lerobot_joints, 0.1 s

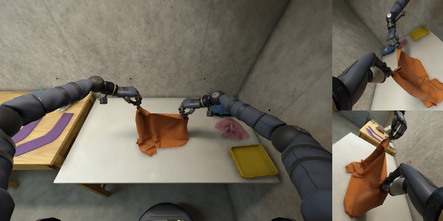R joints 58 32 -72 62 116 -48 -68, 616 -102 243, 4 26 -96, 29 92 26, 0, tips 15 37 125, 21 52 126, 6 51 125, -13 47 122, -27 49 109. L joints 77 43 -94 71 136 -46 -69, 615 156 328, 4 -26 -96, -31 92 -26, 0, tips 11 -48 122, 22 -49 125, 5 -52 128, -13 -47 121, -28 -49 109. Torso joints 908. Base. Head 0 49. Camera 129 0 836, 66 0 -75, 0 -100 0
{"right_j1.pos": 58.0, "right_j2.pos": 31.8, "right_j3.pos": -72.3, "right_j4.pos": 62.3, "right_j5.pos": 115.8, "right_j6.pos": -47.9, "right_j7.pos": -67.6, "right_grip.pos": 0, "right_thumb_x.pos": 15.2, "right_thumb_y.pos": 37.3, "right_thumb_z.pos": 124.7, "right_index_x.pos": 21.3, "right_index_y.pos": 51.7, "right_index_z.pos": 126.1, "right_middle_x.pos": 5.8, "right_middle_y.pos": 51.2, "right_middle_z.pos": 125.3, "right_ring_x.pos": -12.7, "right_ring_y.pos": 47.1, "right_ring_z.pos": 122.0, "right_little_x.pos": -27.2, "right_little_y.pos": 48.9, "right_little_z.pos": 108.9, "left_j1.pos": 77.1, "left_j2.pos": 42.9, "left_j3.pos": -93.8, "left_j4.pos": 71.1, "left_j5.pos": 136.3, "left_j6.pos": -45.8, "left_j7.pos": -69.4, "left_grip.pos": 0, "left_thumb_x.pos": 11.3, "left_thumb_y.pos": -47.8, "left_thumb_z.pos": 122.3, "left_index_x.pos": 22.0, "left_index_y.pos": -49.0, "left_index_z.pos": 125.3, "left_middle_x.pos": 4.8, "left_middle_y.pos": -51.5, "left_middle_z.pos": 127.8, "left_ring_x.pos": -12.8, "left_ring_y.pos": -47.1, "left_ring_z.pos": 121.2, "left_little_x.pos": -28.0, "left_little_y.pos": -49.4, "left_little_z.pos": 109.1, "t1.pos": 907.6, "forward.pos": 0.0, "left.pos": 0.0, "turn_left.pos": 0.0, "pan.pos": 0.0, "tilt.pos": 48.7}

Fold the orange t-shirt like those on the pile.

{"right_j1.pos": 57.3, "right_j2.pos": 28.3, "right_j3.pos": -70.8, "right_j4.pos": 55.4, "right_j5.pos": 116.5, "right_j6.pos": -48.8, "right_j7.pos": -71.7, "right_grip.pos": 0, "right_thumb_x.pos": 20.6, "right_thumb_y.pos": 76.0, "right_thumb_z.pos": 104.1, "right_index_x.pos": 18.7, "right_index_y.pos": 28.5, "right_index_z.pos": 115.0, "right_middle_x.pos": 5.0, "right_middle_y.pos": 40.4, "right_middle_z.pos": 119.5, "right_ring_x.pos": -12.7, "right_ring_y.pos": 47.1, "right_ring_z.pos": 122.0, "right_little_x.pos": -27.5, "right_little_y.pos": 49.5, "right_little_z.pos": 108.9, "left_j1.pos": 75.3, "left_j2.pos": 40.1, "left_j3.pos": -92.8, "left_j4.pos": 66.3, "left_j5.pos": 136.1, "left_j6.pos": -45.7, "left_j7.pos": -71.3, "left_grip.pos": 0, "left_thumb_x.pos": 20.4, "left_thumb_y.pos": -79.1, "left_thumb_z.pos": 103.4, "left_index_x.pos": 18.3, "left_index_y.pos": -27.6, "left_index_z.pos": 115.0, "left_middle_x.pos": 4.7, "left_middle_y.pos": -36.4, "left_middle_z.pos": 119.7, "left_ring_x.pos": -12.8, "left_ring_y.pos": -47.0, "left_ring_z.pos": 121.1, "left_little_x.pos": -28.0, "left_little_y.pos": -49.4, "left_little_z.pos": 109.1, "t1.pos": 907.6, "forward.pos": -0.1, "left.pos": 0.0, "turn_left.pos": 0.0, "pan.pos": 0.0, "tilt.pos": 48.7}
